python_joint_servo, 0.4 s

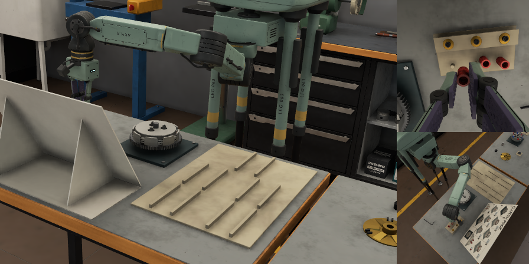R joints -18 113 87 85 67 94 -63, 714 -254 106, 1 0 -100, -10 -99 0, 15. Torso joints 603. Base. Camera 1826 771 655, -80 -45 -38, -51 86 5
arm.servo_j([-0.312, 1.975, 1.519, 1.479, 1.176, 1.649, -1.093])
arm.gripper.move(0.015)
torso.move(0.603)
base.move(0.000, 0.000, 0.000)

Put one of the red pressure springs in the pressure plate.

arm.servo_j([-0.604, 1.983, 1.355, 1.754, 1.123, 1.691, -1.448])
arm.gripper.move(0.000)
